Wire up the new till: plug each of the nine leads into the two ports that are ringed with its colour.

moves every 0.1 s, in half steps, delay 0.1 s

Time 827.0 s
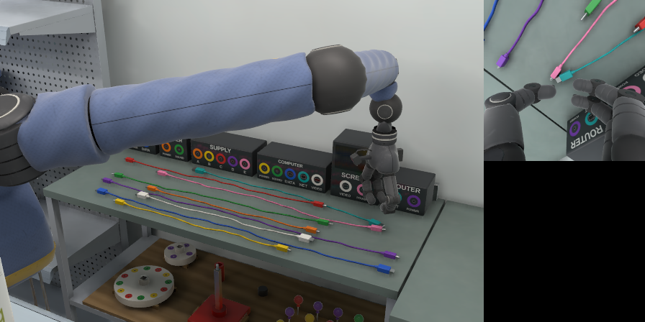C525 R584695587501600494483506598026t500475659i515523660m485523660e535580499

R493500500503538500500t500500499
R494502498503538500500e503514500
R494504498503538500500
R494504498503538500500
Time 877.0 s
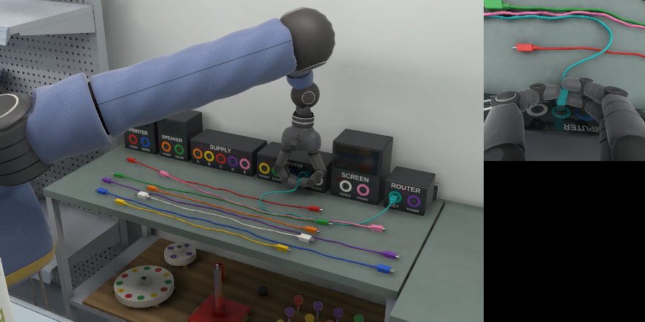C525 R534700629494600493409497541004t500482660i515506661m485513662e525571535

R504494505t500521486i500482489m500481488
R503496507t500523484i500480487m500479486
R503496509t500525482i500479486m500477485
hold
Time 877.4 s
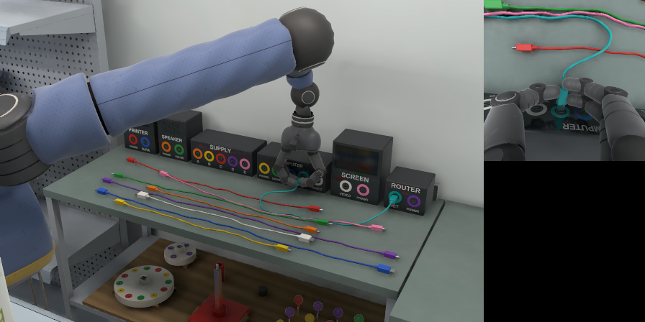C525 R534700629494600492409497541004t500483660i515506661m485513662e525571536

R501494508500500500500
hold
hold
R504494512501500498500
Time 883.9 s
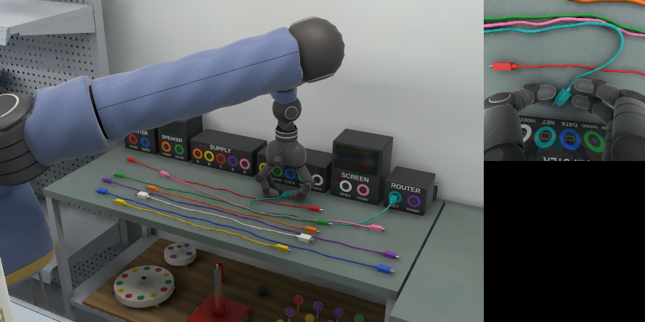C525 R526707624500600499409500541027t500474658i515525660m485524660e529573526

hold
R497498500
R497500500
hold
hold
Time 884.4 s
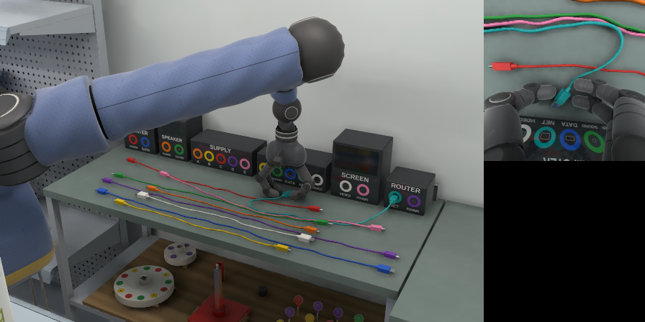C525 R526707624500600499409500541027t500475658i515524660m485524660e529574526

R497498498
hold
hold
hold
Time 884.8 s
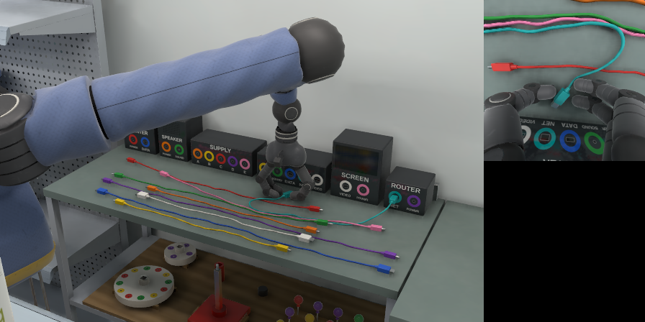C525 R526707624500600499409500541027t500475658i515524660m485524660e529574526

hold
R497498500
hold
hold
R497496500
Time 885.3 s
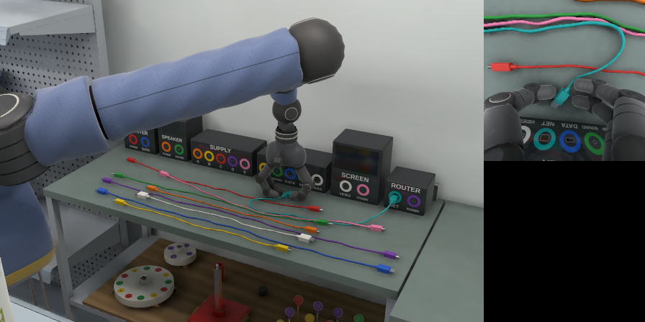C525 R526708624500600499409500541027t500475658i515524660m485524660e529574526

hold
hold
hold
R497484500
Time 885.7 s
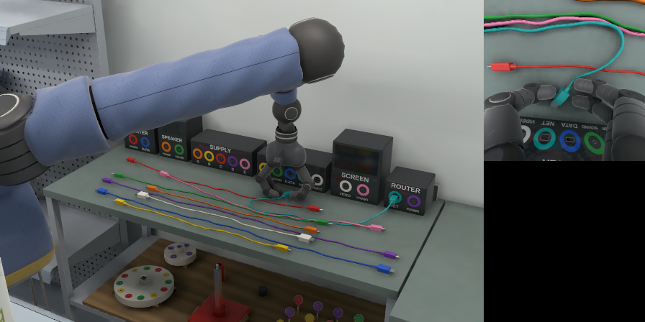C525 R526707624500600499409500541027t500475658i515524660m485524660e529574526

R497474500
R497478500
hold
hold
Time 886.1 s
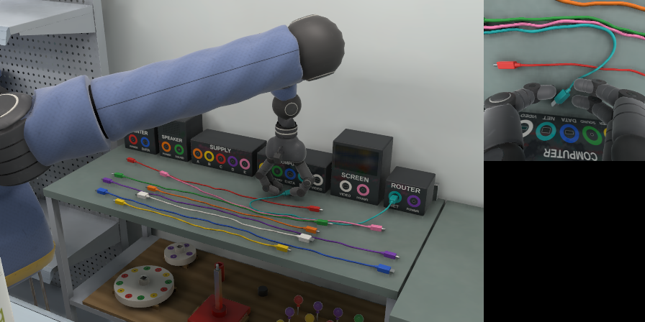C525 R525704625500600500409500541027t500475658i515524660m485524660e529572525

hold
hold
hold
R498468499500504500500e497484498
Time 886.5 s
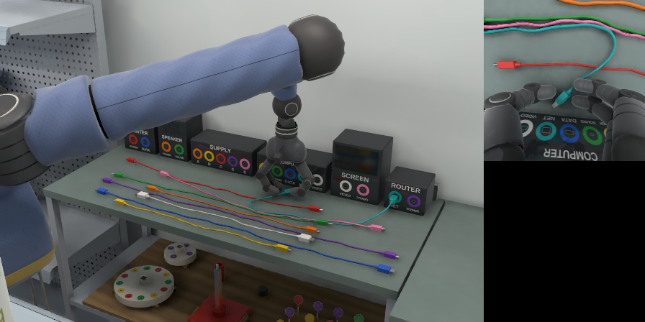C525 R526704625500600499409500541027t500475658i515524660m485524660e529572526

R500444500500510500500e496474492
R500444503500520500500e497480493
R499464504500528500500
R501484506500532500500
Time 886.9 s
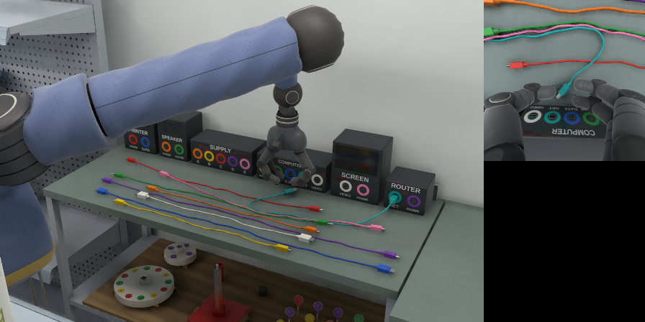C525 R526695625500600500414500551027t500475658i515524660m485524660e528568524

R502502504500534500500
R504510505500534500500
R502512504500534500500
R500514503500534500500
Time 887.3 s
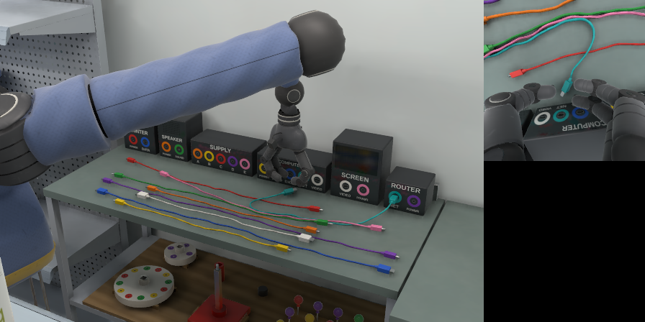C525 R527696626500600500429500570027t500475658i515524660m485524660e529570524

R502514501500532500500e501518508
R500506503500520500500
hold
hold
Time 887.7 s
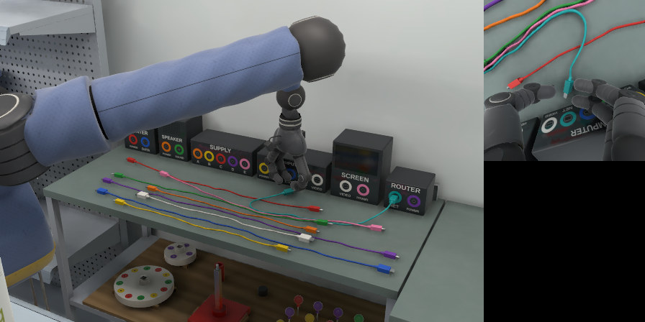C525 R528699627499600500443500582027t500475658i515524660m485524660e529573525

hold
R495478497t500498500i500502500m500502500
R489462495500498500500
R475466490501492498500t500498500
R464490485501488498500
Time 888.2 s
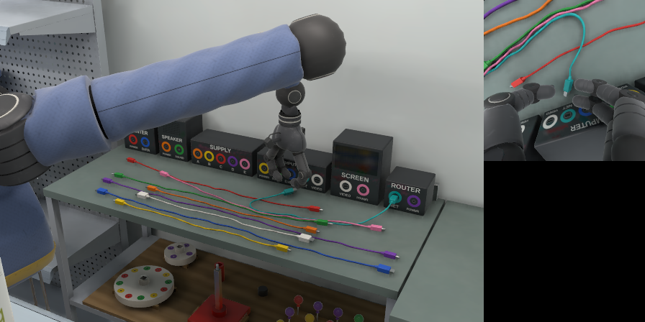C525 R527695626500600500443500582030t500473659i515526660m485525660e529571524

R464516485500488500500
R472530488500490500500
R481524492
hold
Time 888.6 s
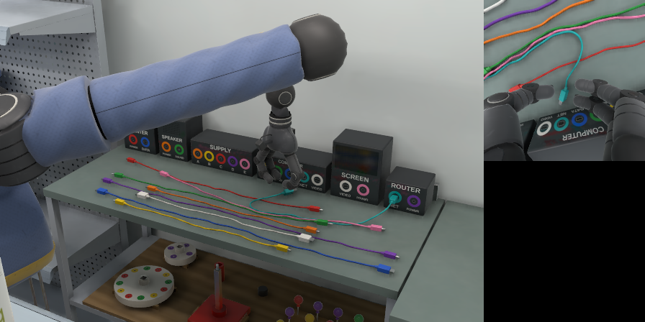C525 R521697623500600500436500577031t500472658i515526660m485526660e530572522

hold
hold
R502508504500496500500
R507520507e497510518
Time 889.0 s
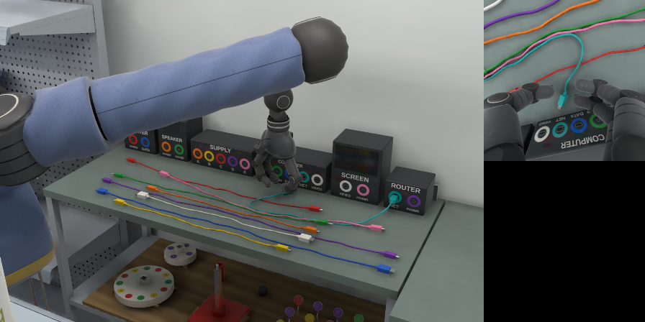C525 R520699623500600501436500577031t500472658i515526660m485526660e530573521

R510526507498494499500
R507524507500494500500
R507520507500496500500
R509516509500496500500
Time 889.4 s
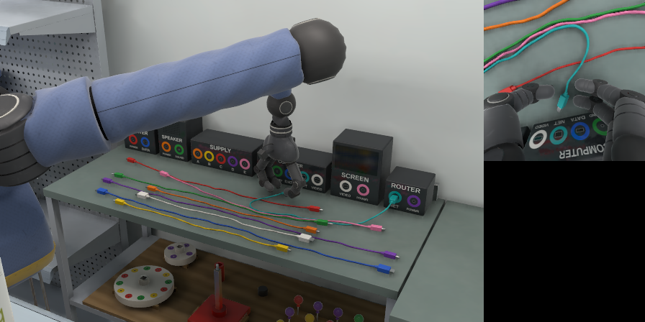C525 R522704624500600500432500574031t500472658i515526660m485526660e529574524

R509510509
R508506510
R509502511
R508500510
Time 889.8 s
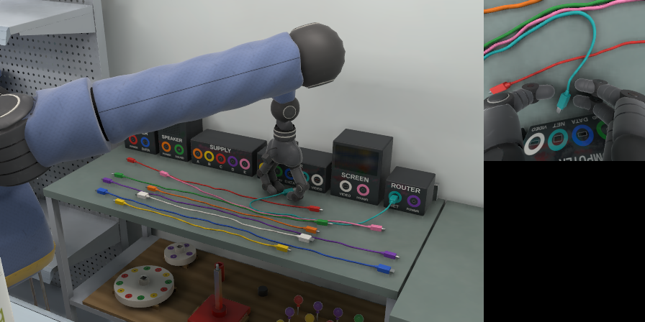C525 R525707626500600500431500573031t500472658i515526660m485526660e529576527

R504498505
hold
hold
Rt500505500i500496500m500496500
Rt500506500i500495500
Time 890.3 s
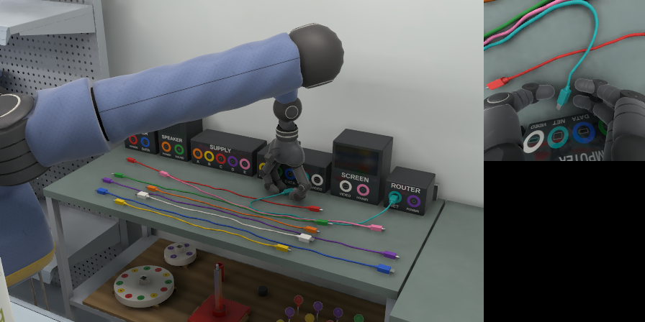C525 R526707628500600500431500573031t500472658i515526660m485526660e529577528

Rm500496500
Rt500503500i500495500m500496500
Rt500502500i500495500m500496500
Rt500502500i500495500m500496500
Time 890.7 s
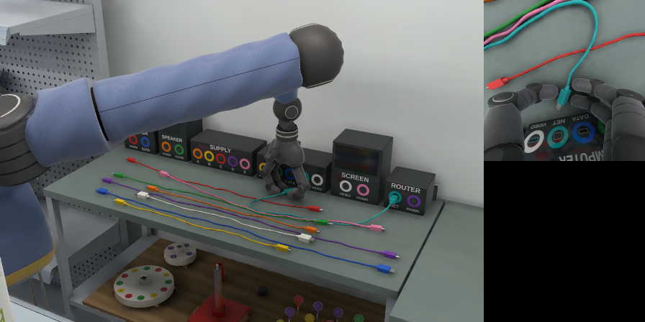C525 R526707628500600500431500573020t500478659i515521660m485521660e529577528

Rt500503500i500495500m500496500
Rt500504500i500495500m500496500
Rt500501500i500495500m500496500
Rt500498500i500500499m500495500
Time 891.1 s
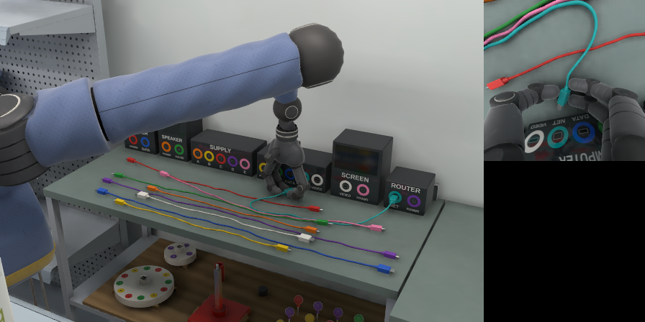C525 R526707628500600500431500573012t500481659i515515660m485517660e529577528

Rt500503498i500497498m500498499
Rt500507497i500495498m500496498
Rt500510495i500493497m500495497
Ri500493497m500494497
